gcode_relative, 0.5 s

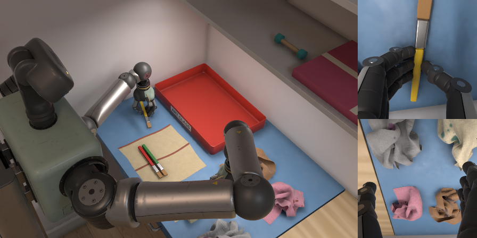R 499 -253 178, 0 0 -100, 0 100 0, 126, tips 0 -75 145, 23 74 147, 0 74 147, -23 74 147. L 564 379 20, -1 0 -100, -95 32 1, 9, tips 0 14 145, 23 -12 146, 0 -12 146, -23 -13 146. Base. Camera -92 -763 1349, 41 55 -73, 81 -59 1

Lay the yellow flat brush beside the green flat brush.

T2 G91 G1 X-9.8 Y-17.9 Z29.2 A-0.4 B-2.7 C1.9 S0.0
